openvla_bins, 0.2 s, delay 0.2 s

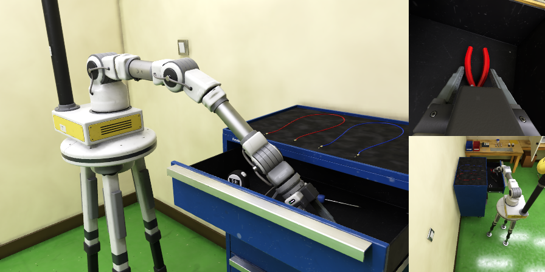R 312 243 872, 63 76 -18, -55 26 -79, 62. Camera 1334, -5 -95 -31

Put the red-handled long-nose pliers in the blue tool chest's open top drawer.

128 129 128 128 128 128 247
